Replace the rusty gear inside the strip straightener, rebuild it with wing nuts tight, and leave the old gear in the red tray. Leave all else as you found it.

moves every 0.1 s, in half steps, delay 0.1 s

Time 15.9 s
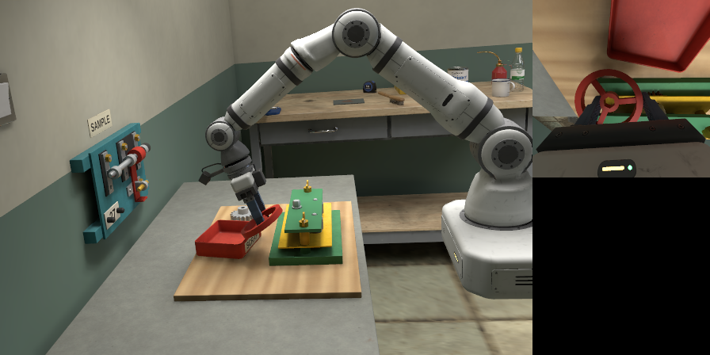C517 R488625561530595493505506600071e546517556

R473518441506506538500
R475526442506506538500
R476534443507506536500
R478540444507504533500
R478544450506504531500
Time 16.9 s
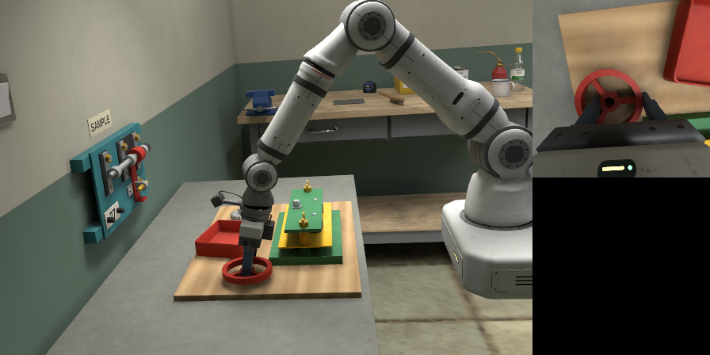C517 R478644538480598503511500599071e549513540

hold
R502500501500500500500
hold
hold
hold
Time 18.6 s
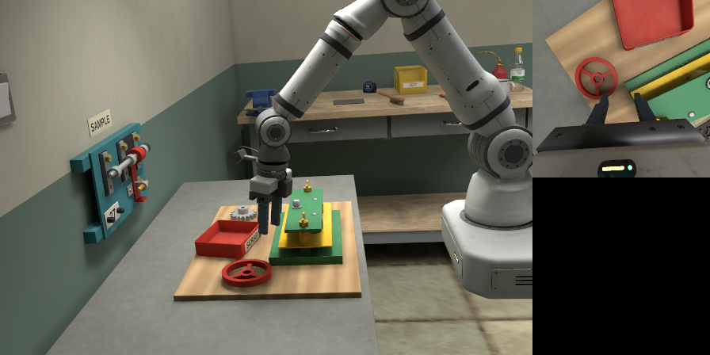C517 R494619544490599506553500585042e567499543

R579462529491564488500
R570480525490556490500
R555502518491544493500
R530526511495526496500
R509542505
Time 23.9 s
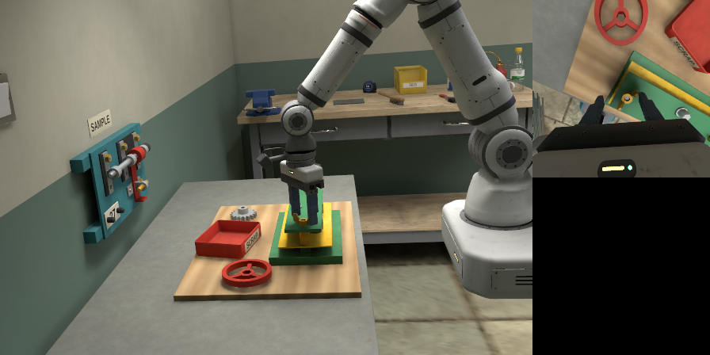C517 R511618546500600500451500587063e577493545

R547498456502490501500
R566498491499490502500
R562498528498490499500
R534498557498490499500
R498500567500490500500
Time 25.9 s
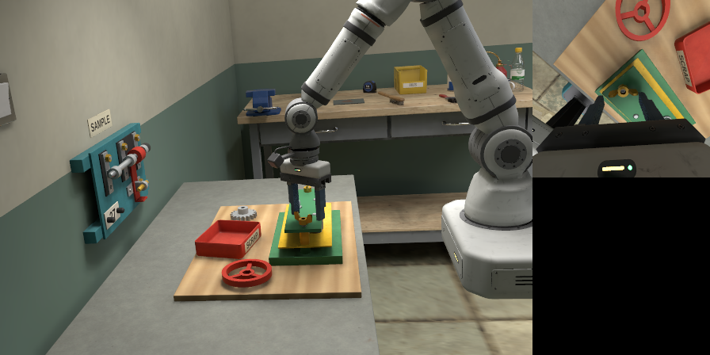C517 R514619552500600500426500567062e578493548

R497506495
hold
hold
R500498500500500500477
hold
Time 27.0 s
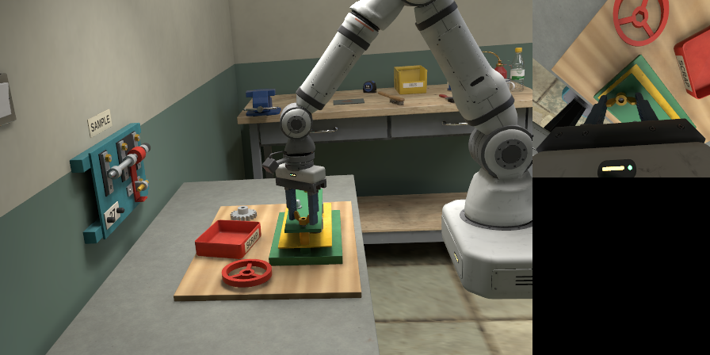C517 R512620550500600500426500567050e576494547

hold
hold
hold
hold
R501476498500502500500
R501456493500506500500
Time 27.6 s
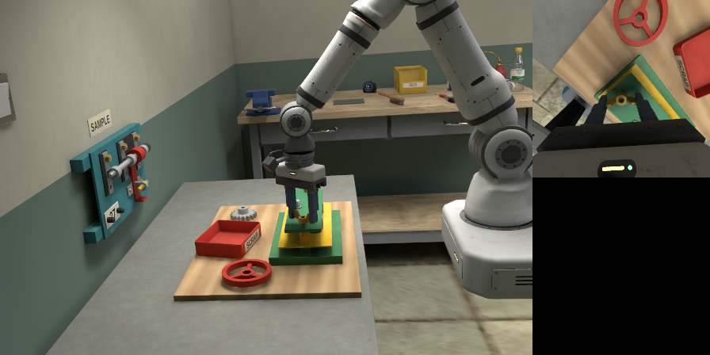C517 R512619550500600500426500567050e576494547

R498466473500528500500
R494494449500550500500
R492524430500568500500
R492544423500574500500
R495564429500570500500
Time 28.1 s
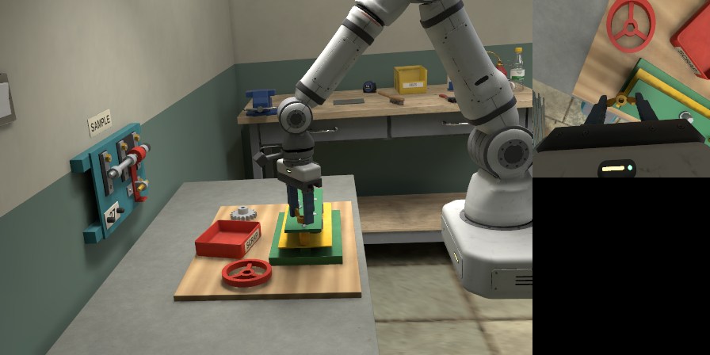C517 R510617539500600501458499591050e578493543

R494580439500562500500
R495588448499554502500
R496586456499544502500
R498572473500530500500
R500556487500516500500
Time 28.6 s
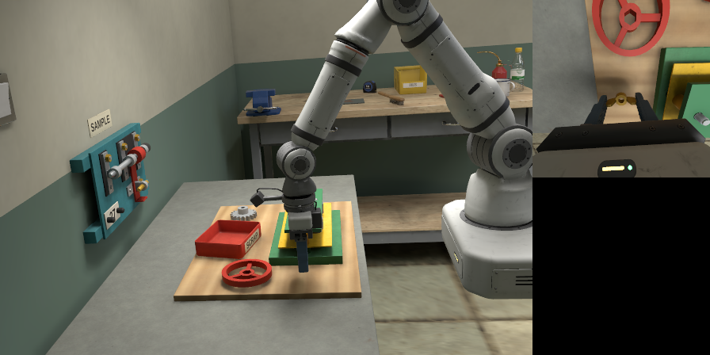C517 R509638525500600501505499600050e564502535

R501532496
R501514498499500502514
hold
hold
hold
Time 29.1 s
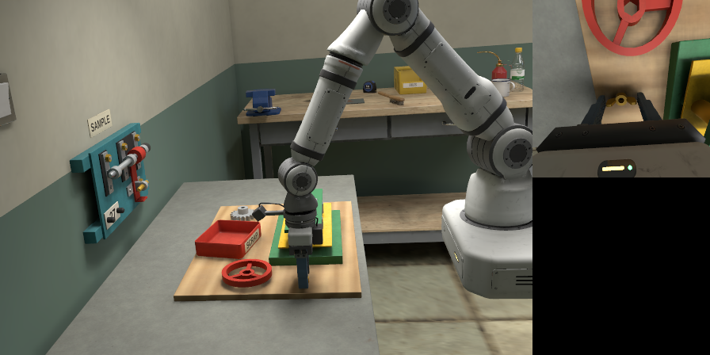C517 R509644524500600500509500600061e558506533

hold
hold
R500472500
R500442503500502500470
R502416517500506500500
R503410535500510500500
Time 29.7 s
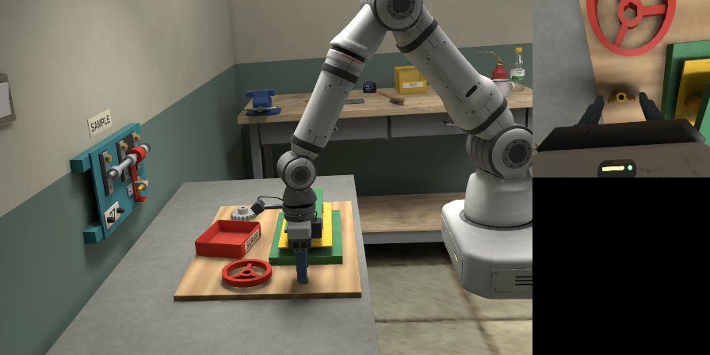C517 R509638524500600500510500600062e562503534

R504416559500518500500
R509428579501524498500
R511446593501528498500
R509462601500532500500
R510476607500534500500
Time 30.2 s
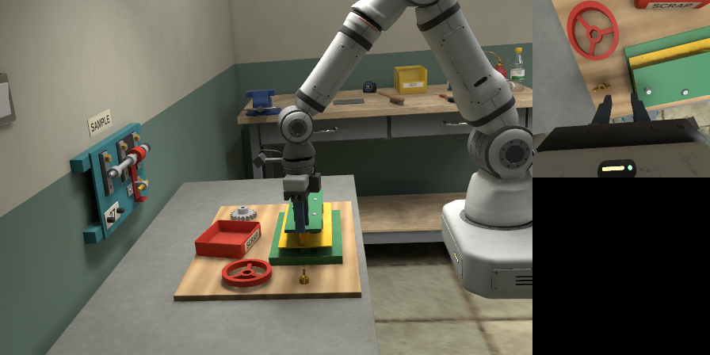C517 R511618540500600501527500596034e576494543

R510486607500534500500
R510490607501532498500
R511490608501532498500
R510490610501534498500
R510490610502534501500
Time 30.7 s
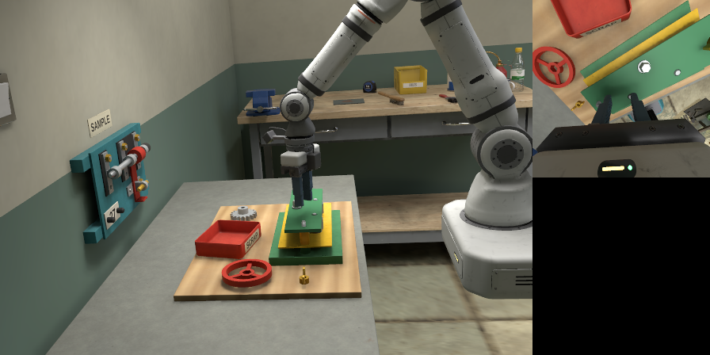C517 R514614568500600500554500584034e580492554

R511492608502534501500
R511490608503534500500
R511490608501534498500
R510492607500532500500
R510504594500528500500
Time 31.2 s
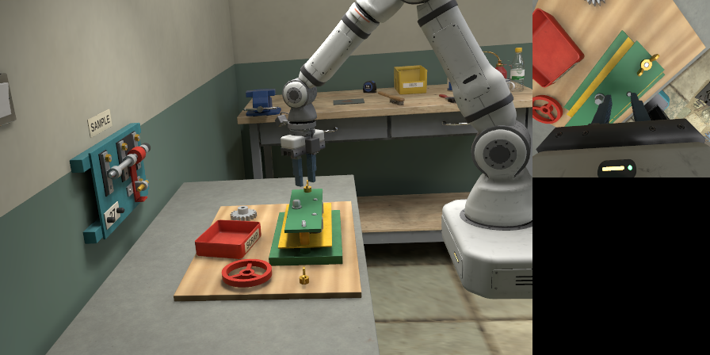C517 R517612597500600500577500563034e581493565

R506518576503522500500
R504538544503514500500
R502546514
R500534500
R500516497
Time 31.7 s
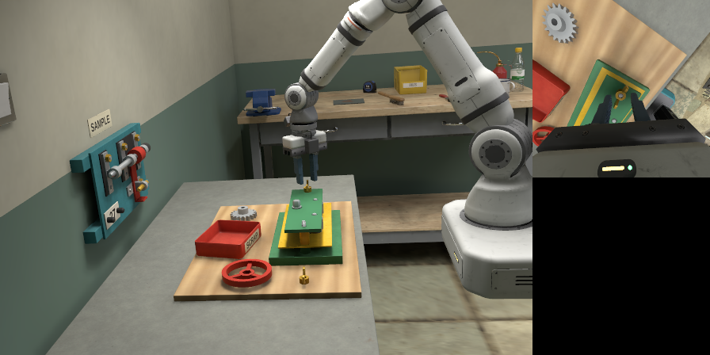C517 R519618613500600500587500549034e577498574

R500504500
hold
hold
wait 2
R500500500500460500500
R500500500500420500500
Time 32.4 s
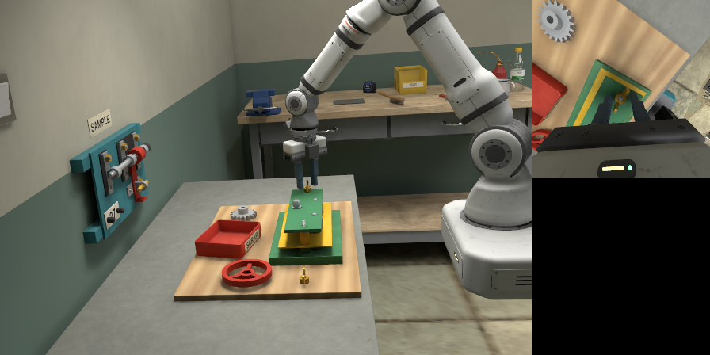C517 R518620613500600501587500549034e576499574

R500500500500400500500
R500500500500396500500
R500500500500392500500
R500500500500398500528
R500500500500434500500
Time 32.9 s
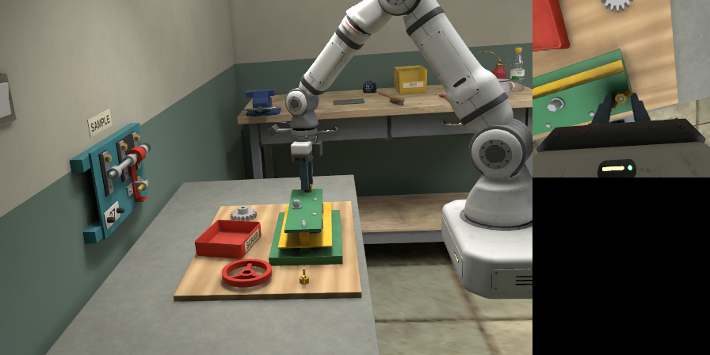C517 R518620613500600501521499598034e576499574

hold
R500500500500496500500
hold
hold
hold
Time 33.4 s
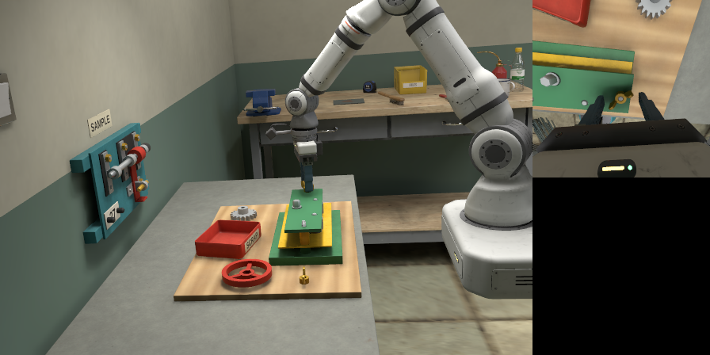C517 R518620613500600500491500600062e576499575

hold
R489496511
R482492519
R510496520500496500500
R544498519500492500500
R544498537500490500500
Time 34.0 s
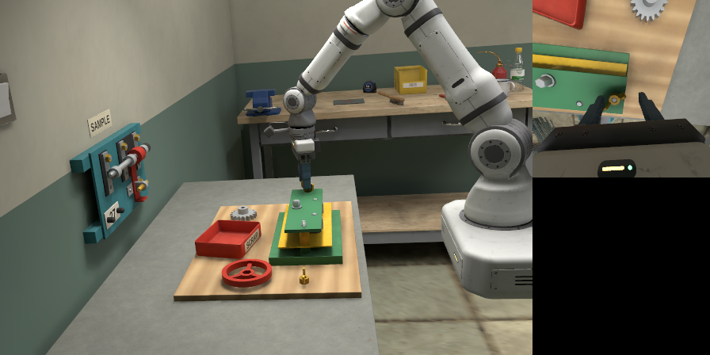C517 R519619616500600501490499599062e576499576

R518498558500490500500
R477500558500490500500
R446500539501490498500
R436500500501488498500
R442500464500490500500
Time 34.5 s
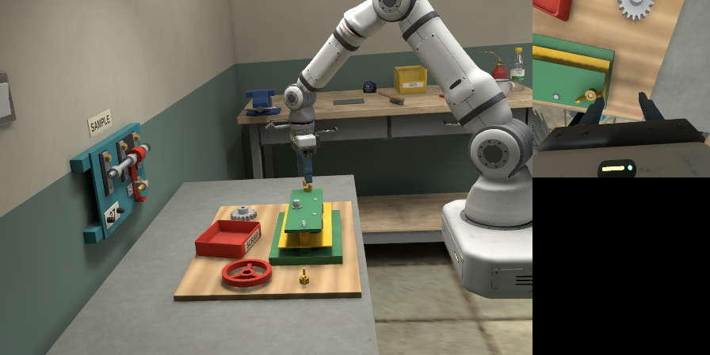C517 R516619627501600500480500598062e575502582

R475498442502490501500
R512498436502490501500
R546498458500490500500
R562498493499490502500
R550500534499490502500
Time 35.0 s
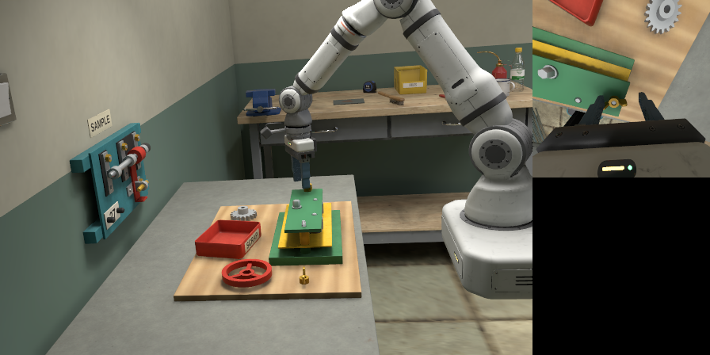C517 R516619615501600501471499596062e574500576

R524500560500490500500
R481500559500490497500
R449500542500490500500
R435500505500490500500
R441498469502490501500
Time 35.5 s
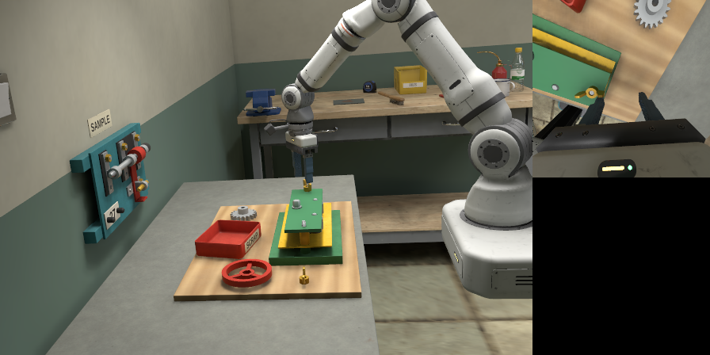C517 R515619627500600500462500593062e574502581

R470498441502490501500
R508498435502490501500
R545498456500490500500
R561498487498490499500
R552498528498490499500
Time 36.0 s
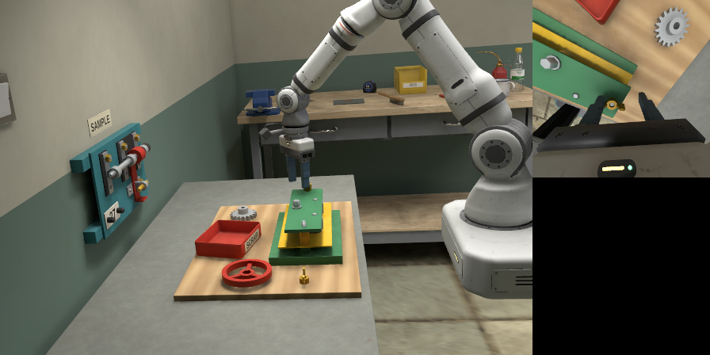C517 R515619615500600501453499588062e574500576

R528500555500490500500
R489500560500490500500
R454500545500490500500
R434500509500490500500
R438500472500490500500
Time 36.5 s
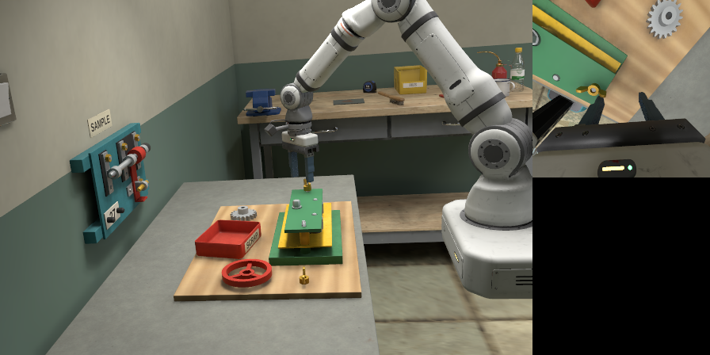C517 R514618626500600500446500584062e574502581

R467498441502490501500
R504498434502490501500
R540498453500490500500
R560498481498490499500
R555498523498492499500
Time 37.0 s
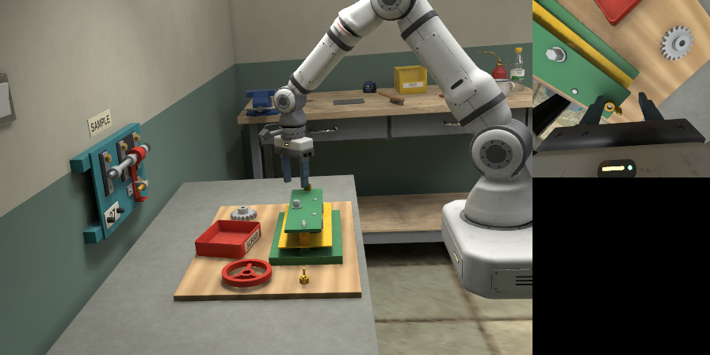C517 R513618614500600501438499578062e573501575

R535498553500490500500
R493500561500490500500
R457500548500490500500
R437500512500490500500
R436500475500490500500
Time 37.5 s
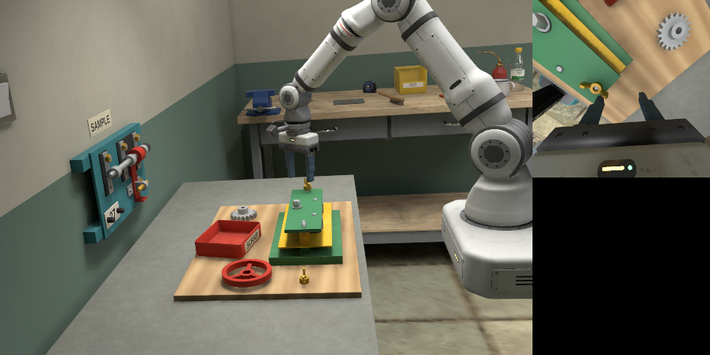C517 R513618625500600500431500572062e574502580

R463498443500490500500
R498498432502490501500
R542498444
R568500465
R560510489
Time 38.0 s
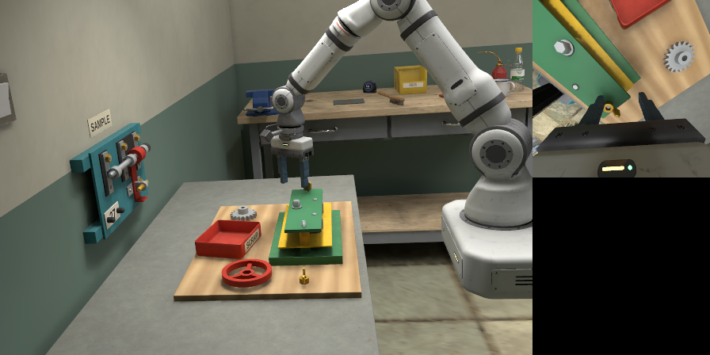C517 R512618612500600501426499567062e572501575

R535518507
R513516510498500499500
hold
hold
hold
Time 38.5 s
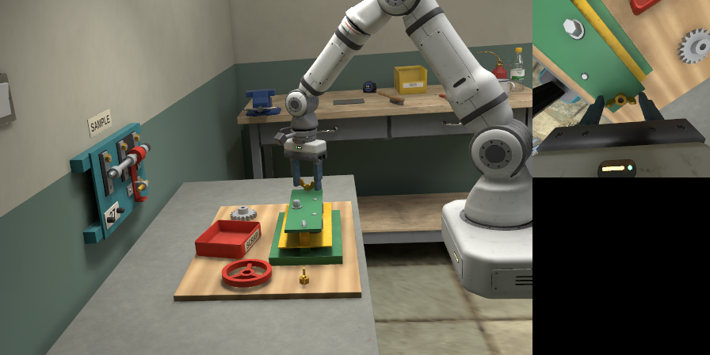C517 R518621613500600501426500567062e576499575

hold
hold
R502500501500500500477
hold
hold
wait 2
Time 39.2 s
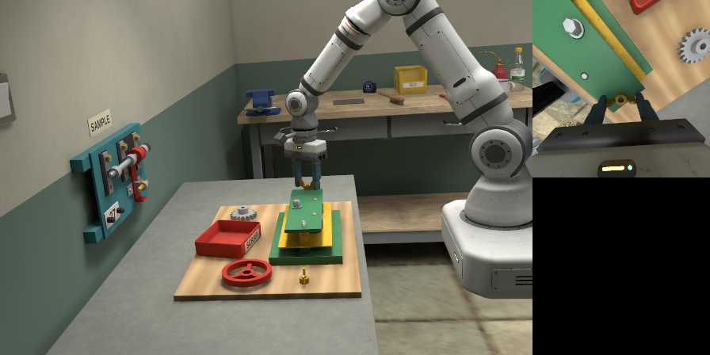C517 R519621613500600501426500567051e576499575

hold
R500496500
R500494500
R500492500
hold
hold
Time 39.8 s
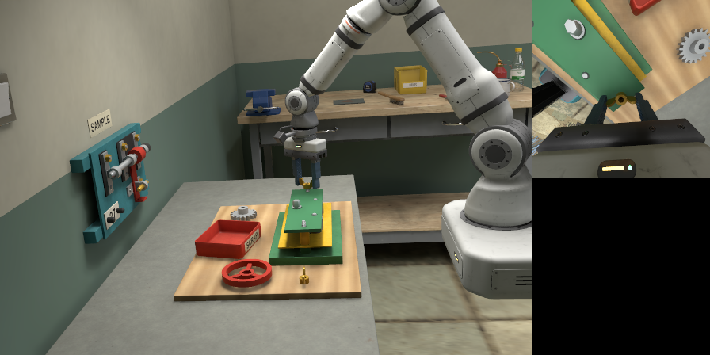C517 R519620613500600501426500567050e576498574

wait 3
R500500500
hold
hold
R502478501
R502462507500504500500
R506470528500514500500
R510500551500522500500
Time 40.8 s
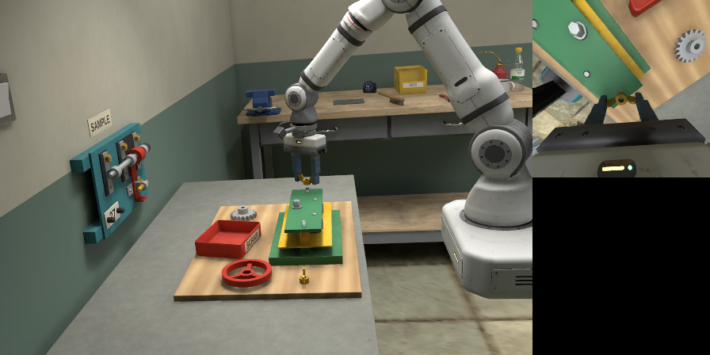C517 R519616613500600501426500568050e578497573

R511532570500530500500
R513554574500532500500
R511570570500530500500
R512578563500528500500
R509582553502524501500
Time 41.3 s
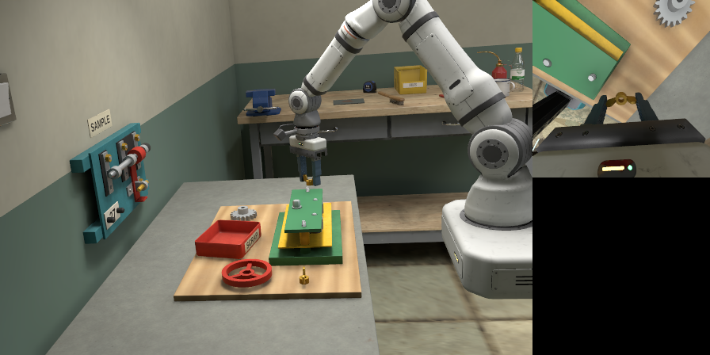C517 R522624630500600500445500584050e574504584

R508578542503518500500
R505566527501512498500
R503550512500506500500
R502528504
R502512501502500501514
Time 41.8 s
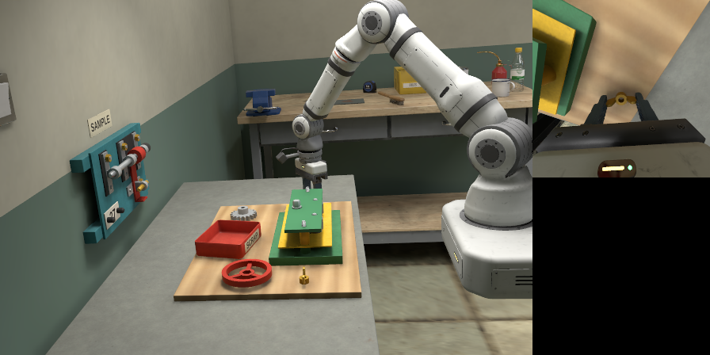C517 R523643639501600500458500591050e568515596

R500504500
hold
hold
hold
hold
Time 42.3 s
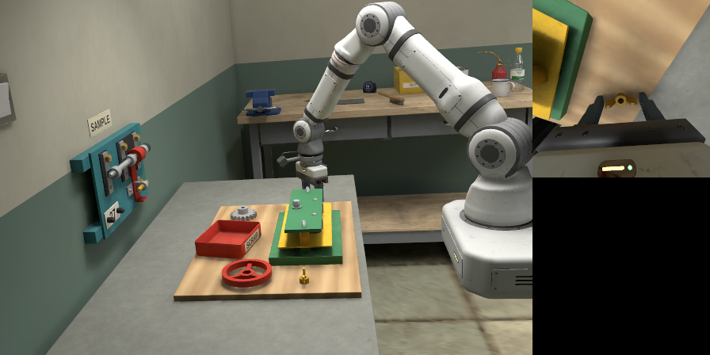C517 R524645639500600501458500591064e567516596

hold
hold
R500472497500502500535
R501442496500504500500
R499414489500512500500
R498404480498520499500
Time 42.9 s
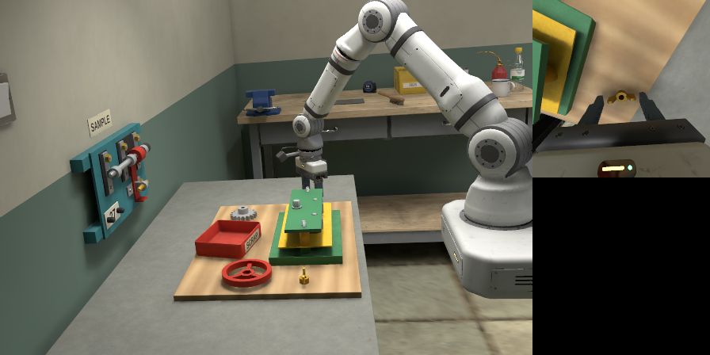C517 R523639639500600501460499591068e570512594

R494406469500532500500
R495420458500544500500
R493448441500562500500
R488476424498578499500
R487494416500586500500
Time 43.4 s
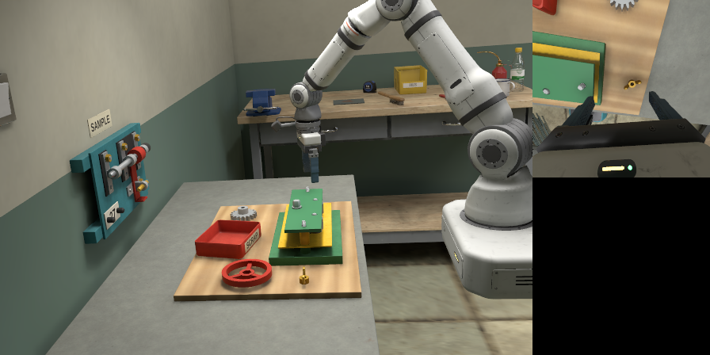C517 R522618630500600501493499600099e577501582

R487498416500588500500
R490500416499590502500
R487500416499590502500
R488500414500590500500
R488500414498588499500
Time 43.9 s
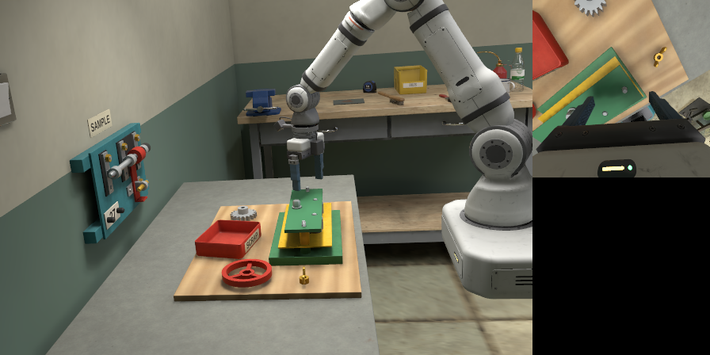C517 R519617608500600501566499575099e578496571

R488502414499588502500
R488502419499588502500
R490512426500578500500
R490524441500564500500
R496536466500538500500
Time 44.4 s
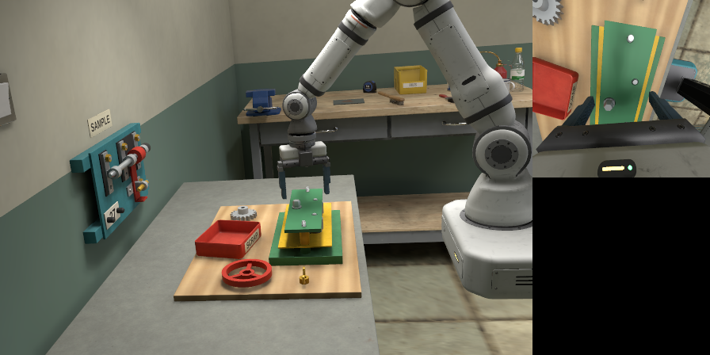C517 R515618586500600501600500507099e578494562

R499536489497514500460
R500524500497502500460
R500508500500500500460
R501500498500500500460
R500498500500500500460
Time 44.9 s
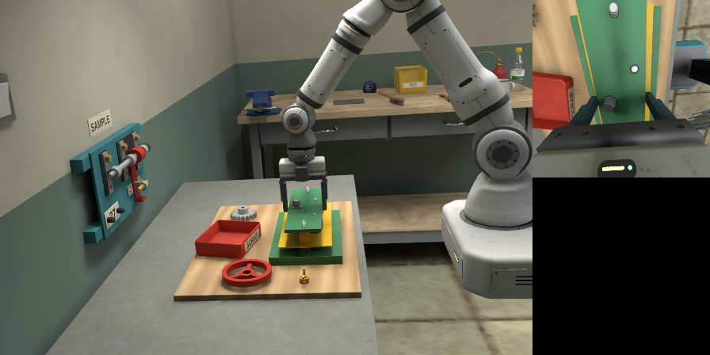C517 R515625582500600500600500490084e573497561

R500498500500500500490
R500498500500500500490
R500498500500500500490
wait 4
R500476500
R500454500
R500434497500498503500
R499422492500494503500
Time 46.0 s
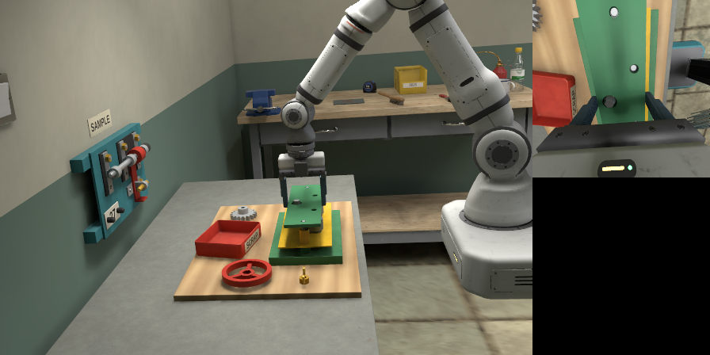C517 R515621582501600500600499490084e575495561

R492438471500484500500
R484462446500472500500
R481488424500462500500
R480498413500456500500
R479506407500454500500
